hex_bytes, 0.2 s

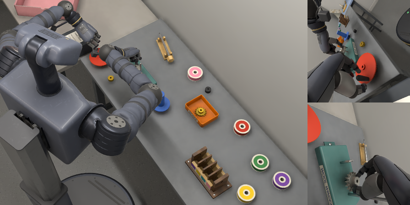R -86 1652 1262, 40 91 -15, 40 -2 92, 9, tips 14 29 124, 16 62 125, 7 45 63, -10 43 56, -22 42 51. L -284 1667 1391, 33 94 13, -58 9 81, 17, tips 15 -24 125, 15 -70 126, 7 -44 74, -10 -40 66, -21 -39 60. Base. Camera 1732, 0 84 54, 100 0 0

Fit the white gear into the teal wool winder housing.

7FC7FC7FF81081E827FFF800800800800800800800800800800800800800800800800800800800800800D20800800800800800800800800800800800800800800800800800800
